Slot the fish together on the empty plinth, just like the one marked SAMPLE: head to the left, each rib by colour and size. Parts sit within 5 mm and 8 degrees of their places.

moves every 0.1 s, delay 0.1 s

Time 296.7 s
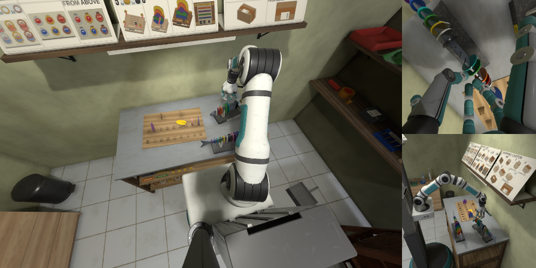C559 R543675427501600498406501465013t500486646i612463630m509512647r491512647l390464632e540559341 E486559

R453499481500505501500l497499497
R453499482501505501500
R453501482501504500500
R453503482500504500500
R453503482500505501500
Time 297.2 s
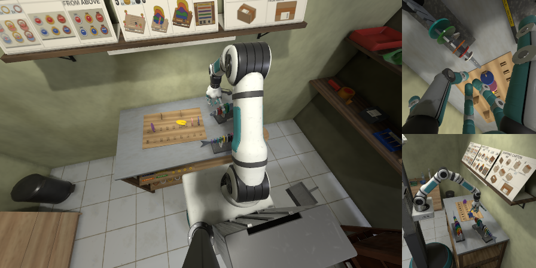C559 R516676417501600499404501473013t500486646i612463629m509512647r491512647l389464631e528554336 E486559

R453506482500505501500
R454509482501504501500
R455513482501504501500
R458517483500504501500
R465523486
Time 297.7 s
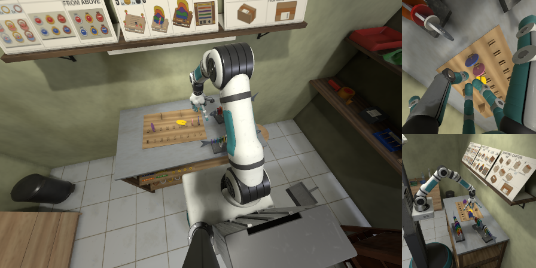C559 R491683408501600500402501481013t500486646i612463629m509512647r491512647l389464631e517555334 E486559

R474527489
R485525493
R495519497
R499509499
R501502499
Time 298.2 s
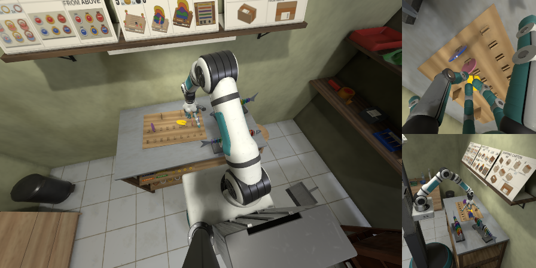C559 R483695404500600499402500482013t500486646i612463629m509512647r491512647l389464631e511561337 E486559

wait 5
R502499500
hold
hold
hold
R501511499
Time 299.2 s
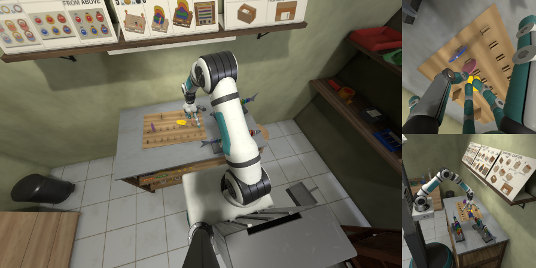C559 R483695405500600500402500482013t500486646i612463629m509512647r491512647l389464631e512561337 E486559

R501522499
R501519500
R501509500
hold
R502500498
